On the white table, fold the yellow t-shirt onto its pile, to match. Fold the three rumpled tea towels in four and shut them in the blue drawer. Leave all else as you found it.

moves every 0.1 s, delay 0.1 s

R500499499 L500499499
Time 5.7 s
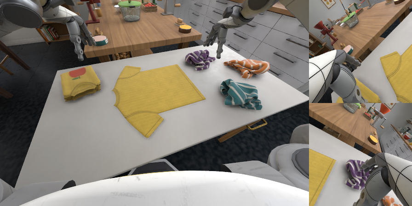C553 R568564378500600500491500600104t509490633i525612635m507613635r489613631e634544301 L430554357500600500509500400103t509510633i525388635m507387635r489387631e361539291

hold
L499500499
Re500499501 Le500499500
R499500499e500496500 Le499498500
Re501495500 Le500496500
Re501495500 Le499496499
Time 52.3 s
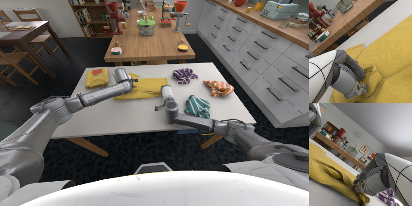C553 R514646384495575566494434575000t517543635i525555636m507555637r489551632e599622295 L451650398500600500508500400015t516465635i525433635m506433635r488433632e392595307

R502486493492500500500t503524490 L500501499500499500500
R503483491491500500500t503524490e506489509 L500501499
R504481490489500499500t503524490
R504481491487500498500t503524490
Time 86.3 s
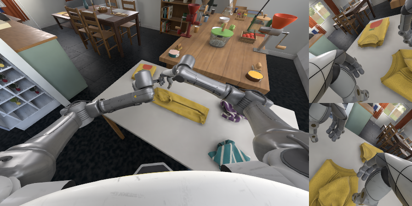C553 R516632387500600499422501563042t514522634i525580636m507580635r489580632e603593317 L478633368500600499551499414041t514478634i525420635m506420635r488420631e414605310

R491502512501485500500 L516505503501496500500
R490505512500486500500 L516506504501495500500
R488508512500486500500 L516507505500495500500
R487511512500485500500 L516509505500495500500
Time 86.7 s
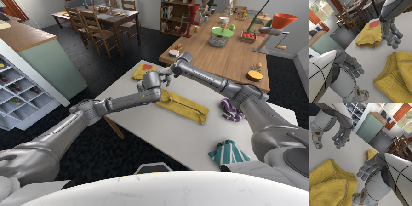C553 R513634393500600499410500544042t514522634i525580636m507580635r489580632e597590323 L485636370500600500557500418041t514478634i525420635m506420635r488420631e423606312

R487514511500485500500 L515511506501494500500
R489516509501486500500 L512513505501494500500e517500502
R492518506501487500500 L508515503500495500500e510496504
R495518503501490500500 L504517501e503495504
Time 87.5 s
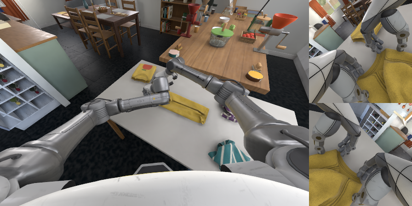C553 R507649398500600499401500517042t514522634i525580636m507580635r489580632e584592327 L492649373500600500565500424041t514478634i525420635m506420635r488420631e430606313

hold
L499499498
hold
L499499499
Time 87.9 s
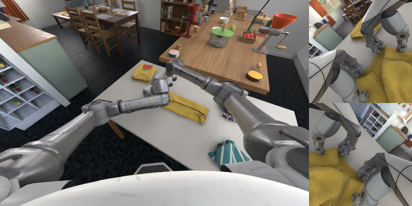C553 R507650398500600500401500517042t514522634i525580636m507580635r489580632e584593327 L492650373500600500565500424041t514478634i525420635m506420635r488420631e430607312

hold
hold
R498498499
hold
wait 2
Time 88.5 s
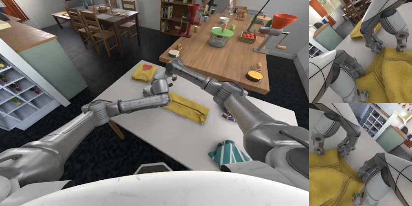C553 R507650398500600500401500517042t514522634i525580636m507580635r489580632e584592327 L492650373500600500565500424041t514478634i525420635m506420635r488420631e430607312

R500501498 L500500499
R501503497501500500500 L501502499500501500500
hold
hold
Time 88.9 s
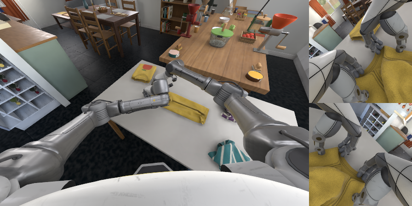C553 R507651398500600500401500517042t514522634i525580636m507580635r489580632e584593326 L492651373500600500564500424041t514478634i525420635m506420635r488420631e430607312

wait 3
L498499498
Rt500500499
hold
L499499499
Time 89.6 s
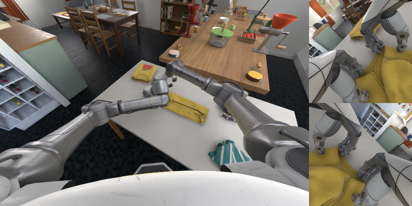C553 R507651398500600500401500517042t514522634i525580636m507580635r489580632e584593326 L492651373500600500564500424041t514478634i525420635m506420635r488420631e430607312

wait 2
R499501499 L499500499
R499502499t500500501 L499501499
R500503499 L499502499
R500503499
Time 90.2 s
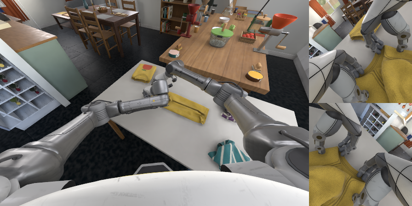C553 R507652398500600500401500517042t514521634i525580636m507580635r489580632e584593326 L492652373500600500564500424041t514478634i525420635m506420635r488420631e429607312

R500504499 L500501499
R500503499t500502500i500498500m500498500r500498500 Lt500498500i500501500m500502500r500502500
Rt500505500i500497500m500499500r500495500 L500501499t500496500i500502500m500501500r500505500
R501503498t501513498i500493499m500497499r500494500 L500502499t501488498i500506499m500503499r500506500
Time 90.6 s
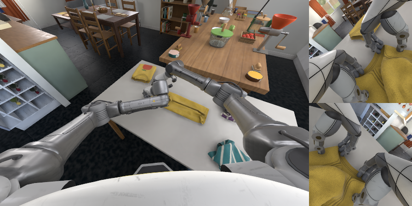C553 R507652398500600501401500517042t514522634i525579636m507580635r489580632e584594327 L492652373500600500564500424041t514478634i525421635m506421635r488420631e430608312

Rt502521495i499489497m500494498r500495500 Lt502480496i499510498m500505499
R501503498t502522494i499488497m500493498r500496500 L500501499t502479495i499511498m500507499r500503500
R501502498t501516496i499491498m500494499r500497500 L501501499t501485496i499509498m500506499r500503500
Rt499508498m500496500r500496500 Lt500491497i500507499m500506499r500505500
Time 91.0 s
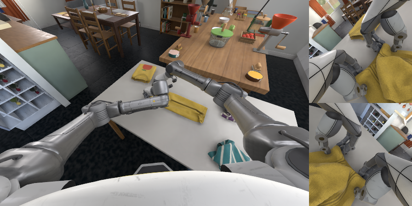C553 R507653398500600500401500517012t517542630i524568633m507573633r489573632e584594326 L492652372500600500564500424013t517459630i524432633m506427634r488426631e430608312

R501501497t499505499i500495499m500496500r500496500 L501500498t499494498i500505499m500505499r500505500
R502501497t499505499i500495499m500496500r500496500 L501500498t499495499i500504499m500505499r500504500
Rt499505499i500495500m500496500r500496500 L501501498t499495499i500504499m500505499r500503500
R501502498t499505499i499495500m500496500 Lt499495499i500504499m500504500r500503500
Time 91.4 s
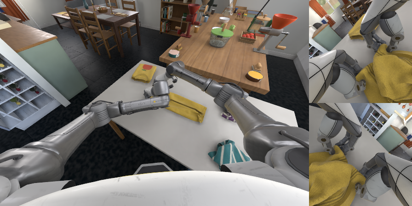C553 R508653397500600500401500517004t518546630i524564633m507568633r489568632e585594326 L493653372500600500564500423004t518454629i524436633m506431633r489432631e431608312

R501502498t499506498i499494499r500497500 L501501499t499495499i499505499m500504500r500503500
R502503498t499507498i499493498m500496499r500497500 L501501499t499494499i499506499m500504500r500503500
R502503498t500508497i500492498r500497500 L502502498t499493498m500505499
R502503498t500508497m500496499r500497500 Lt499493497i500507498r500502500
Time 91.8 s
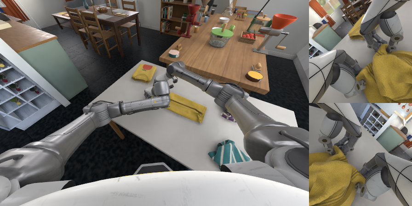C553 R508653397499600501401499517002t518547630i524564634m507565634r489565632e586594326 L494653372500600500564500424002t518453630i524436634m507433634r489435631e431608312

R502503498t500508497i499492498 L501502498t500492497i499508498m500506499r500503500
R502503497t500509497i499492498 L501501498t500492497
R502504497t500509497r500498500 L502501498t500492497
R503504498t500510496i499491497m499496499 L502502499t500491497i499508498m499506499r500502500
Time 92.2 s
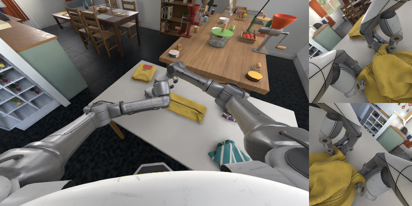C553 R509653397499600501401499517001t518546631i524563634m507564634r489562632e586595325 L494653372500600500564500424001t518453630i524437634m507435634r489438632e432608312

Rt500510496 L501502499t500490496
R502503498t500510496 Lt500490496i500508497
Rt500510496i499490497r500499499 Lt500489496i499509497m500506498r500502500
R501503499t500510496 Lt500489496i499509497
Rt500510496 Lt500489496
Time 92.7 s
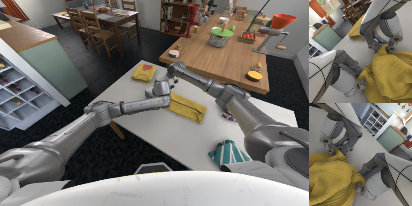C553 R509653397499600501401499517000t518546631i524563634m506563634r489561631e587595325 L495653372500600500564500424001t518453631i524438634m506436635r489439632e432608312

Rt500511496m500496499r500499500 Lt500489496m500506498
Rt500511496 Lt500489496
Rt500511496 Lt500489496
Rt500512496i498490497m500496499r500499500 L500502499t500488496
Rt500512496 Lt500488496i499510497m500507498r500501499
Rt500512495m500495498r500499500 Lt500488495
Rt501513495i499489496r500499500 Lt500488495i499511496r500501500
Rt501513495 Lt501488495m500508497r500501500
Rt501513495r500499500 Lt501487495
R501500499t501513495m500495498 L500498499t501487495e500497503
R501492498t501513494r500499500 L500491498t501487495r500501500e498488509
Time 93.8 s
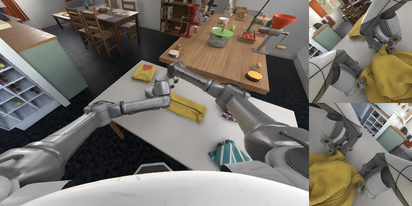C553 R509652397499600501401499517000t518547632i525562635m506562634r489558631e587594325 L495652372500600500564500424000t518453632i525438635m507436635r489441631e432608313

R500481499500499499500t501513494i498488496 L500481498499499500500t501487494e497483512
R500469499500499499500t501513494 L500470497t501487494i498511496r500501500e500484511
R500465497t501513495 L502464496500500501500t501487494e502486509
R502464496500501501500t501514495 L503463496501501502500t501487495e502477513
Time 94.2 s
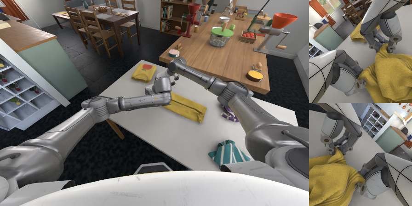C553 R510643396500600500401500516000t518546632i525561635m507561634r489558631e589589326 L495643371500600500565500424000t518453632i524439635m507438635r489442631e431601316

R503464497501502503500t501514495r500499500 L504465496501501503500t501486495e497459521
R504465497502502503500t501514494m500495498 L504465496501501503500t501486494e496447525
R505466496502501503500t501514494i498488495m500494498 L503465496501501503500t501486494r500501500e497446522
R505465495501501503500t501514494r500499500 L502465496501502503500t501486494m499506498e499448518
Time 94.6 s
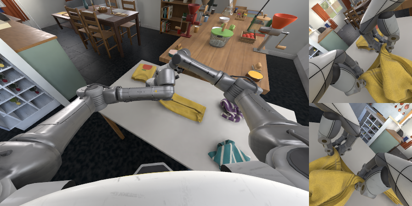C553 R511628395497600503402497518000t518547632i525562635m507561635r489557632e596584325 L497628369496600502564504423000t518453632i524439635m507439635r489443631e430582325

R504465494501502503500t501514494 L501465496501502503500t501486494e501451514
R504465495501503503500t501514494 L500464496501503503500t501486494e499456510
R504465495502505502500t501515494 L499464496501505502500t501486494e498454508
R504465494502507502500t501515494 L497465497501507502500t501486494e495449506
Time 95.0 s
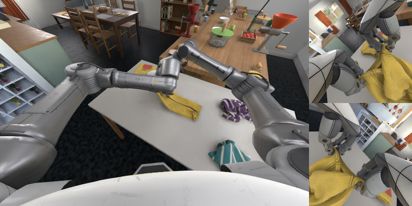C553 R513614393493600505403492522000t518547632i525561635m507561635r489557632e601579324 L497613368492600505560509421000t518453632i524439635m506439635r489443631e429562330

R504464493502507503500t501515494 L496465497502508503500t501486494e494447503
R503465492502507503500t501515494 L496465497502507503500t501486494e494447500
R503465492502507502500t501515494 L495465497501507502500t501486494e496446497
R501467492501507502500t501515494r500499500 L495465497501507502500t501486494e494444493
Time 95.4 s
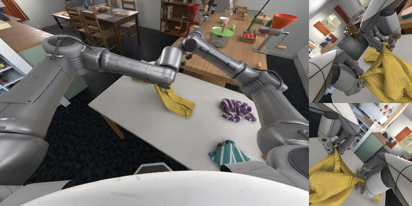C553 R515599391490599509406487532000t518547632i525562635m507561635r489557632e607574323 L496599368489599509551514415000t518453632i524439635m506439635r489443631e427539330

R499466493502508503500t501515494i497487496 L494465498502508502500t501486494e494446490
R497466493502510502500t501515494 L493466498502510502500t501486494e491451487
R496465493503512502500t501515494 L491465499502512502500t501486494e485463487
R495467492503513502500t501516494i498487495m499493498r500499500 L488466500502513502500t501486494e479476488
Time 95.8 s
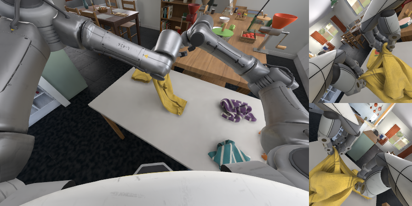C553 R515584389488598514412483544000t518546633i525561636m507561635r489556632e609569322 L494584368487598514538518409000t518453632i524439635m506439635r489443631e422518325

R494467491503513502500t501516494 L486467502503513502500t501486494e475483488
R494467491503512502500t501516493 L485467503503512502500t501486494e474485487
R494468490504512502500t501517493i498486495m500493497r500498499 L485468503503513502500t501486494e473487486
R493469490504513502500t501517493 L485469503503513502500t501486494e471492487
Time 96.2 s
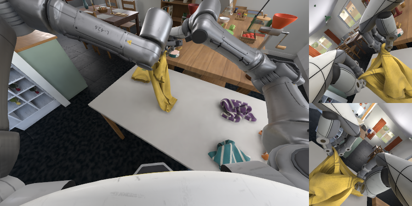C553 R513570386488597521422478559000t518547633i525561636m506560636r489555632e609564324 L488570370487597521519523405000t518453632i524439635m506440635r489443631e411510319

R492470489504514502500t501517493 L483469504504513502500t501486494e468499487
R490471490504514501500t501517493r500499500 L482470504504514501500t501486494
R488471490504515501500t501517493 L481472505504515501500t501486494
R485471490504515501500t501517493 L481472505504515501500t501486494
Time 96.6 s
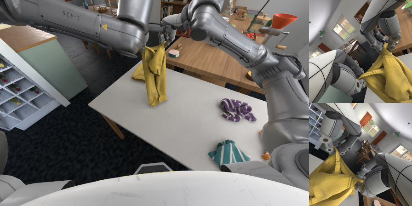C553 R510558382490595529437472572000t518546633i526560636m507560636r489554631e604559328 L482557372489595528498528404000t518453632i524439635m506440635r489443631e397508313

R484473491504514501500t501517493 L482473505504514500500t501486494
R485476491504513500500t501517493 L483476505504513500500t501486494
R487481492503511500500t501517493 L485480505503511500500t501486494
R490486494502508500500t501517493 L488485504502508500500t501486494
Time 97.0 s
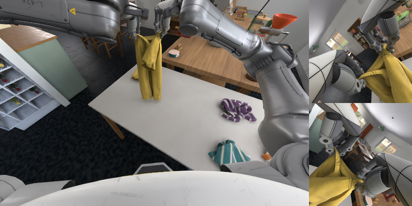C553 R504547379495593535453467582000t518546633i526560636m507560636r489554631e594552333 L475547375494593535479533408000t518453632i524439635m506440635r489443631e386508305

R494490497501505500500t501517493 L493491502502505500500t501486494
R498495498501502500500t501517493 Lt501486494
Rt501517493 Lt501486494
Rt501517493 Lt501486494
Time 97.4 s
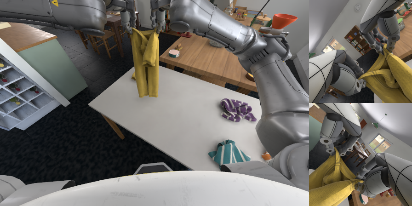C553 R502544379498593537458465584000t518546633i526560636m507560636r489554631e591550335 L473544376497593537473535410000t518453632i524439635m506440635r489443631e383509303

Rt501517493 Lt501486494
Rt501517493 Lt501486494
Rt501517493 Lt501486494
R501500498t501517493 Lt501486494
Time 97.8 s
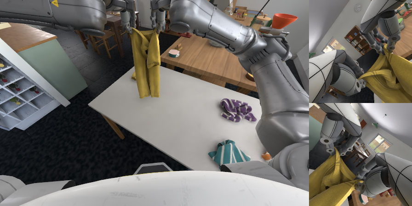C553 R502544379497593537458465584000t518546633i526560636m507560636r489554631e591550335 L473544376497593537473535410000t518453632i524439635m506440635r489443631e383509303

Rt501517493 L501499498t501486494
Rt501517493 Lt501486494
R500499499t501517493 Lt501486494
Rt501517493 Lt501486494
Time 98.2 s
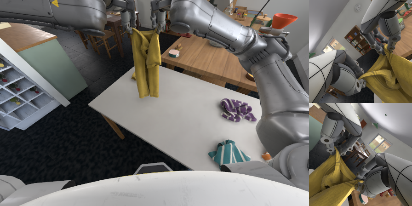C553 R502544378497593537458465584000t518546633i526560636m507560636r489554631e591550334 L473544376497593537473535410000t518453632i524439635m506440635r489443631e383509303

Rt501517493 Lt501486494
Rt501517493 Lt501486494
Rt501517493 Lt501486494 B502504498
Rt501517493 Lt501486494 B506512493
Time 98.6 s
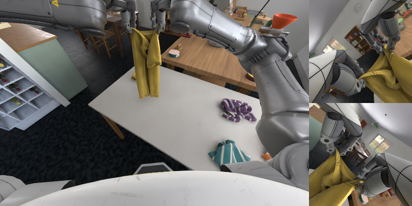C553 R502544378497593537458465584000t518546633i526560636m507560636r489554631e591550335 L473544376497593537473535410000t518453632i524439635m506440635r489443631e383509303

Rt501517493 Lt501486494 B511522486
Rt501517493 Lt501486494 B516532480
Rt501517493 Lt501486494 B520540475
Rt501517493 Lt501486494 B524547471
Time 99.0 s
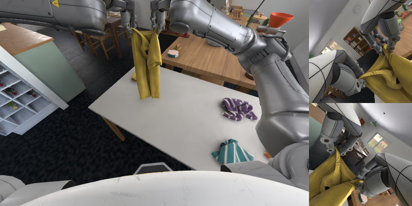C553 R501544379497593537458465584000t518546633i526560636m507560636r489554631e590550335 L472544377496593537473535410000t518453632i524439635m506440635r489443631e382509303

Rt501517493 Lt501486494 B527553467
Rt501517493 Lt501486494 B530557464
Rt501517493 Lt501486494 B531559463
Rt501517493 Lt501486494 B532560462
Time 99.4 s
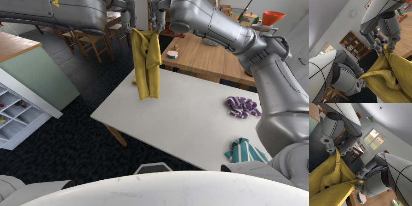C553 R502544379497593537458465584000t518546633i526560636m507560636r489554631e589550335 L473544377497593537473535410000t518453632i524439635m506440635r489443631e381509306

Rt501517493 Lt501486494 B531560462
Rt501517493 Lt501486494 B530558464
Rt501517493 Lt501486494 B528554466
Rt501517493 Lt501486494 B526549469
